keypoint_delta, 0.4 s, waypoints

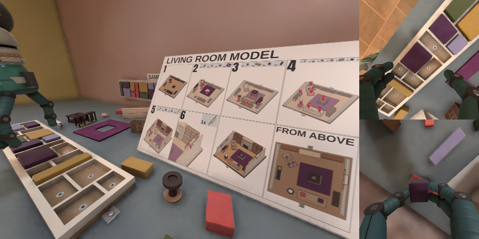R 454 125 285, 1 100 0, -97 1 -23, 30, tips 0 -25 145, 12 23 146, -12 23 147. L -357 128 286, 1 100 1, -14 -1 99, 96, tips 0 57 146, 12 -56 146, -12 -56 146. Base. Camera 228, 0 33 94, 100 0 0

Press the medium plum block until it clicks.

R502500500484500496513500502t500515495i500489497m500489497 L501500500500500495498500504t500500500i500499500m500500500 B490451500
